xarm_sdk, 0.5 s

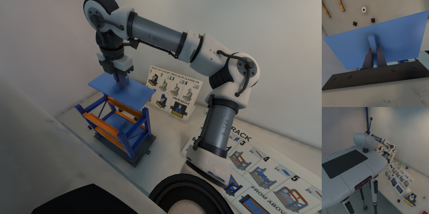R 476 381 391, 7 17 -98, 8 -98 -16, 11. Base. Head 32 46. Camera 239 42 641, 59 36 -72, 52 -85 0
arm.set_servo_cartesian([476.0, 380.5, 391.1, -170.6, -4.5, 4.0])
arm.set_gripper_position(89)
base.move(0.0, 0.0, 0.0)
head.move(31.5, 45.9)

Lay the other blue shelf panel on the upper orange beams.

arm.set_servo_cartesian([411.4, 419.2, 331.5, -180.2, 0.2, 0.1])
arm.set_gripper_position(4)
base.move(0.1, 0.3, 0.0)
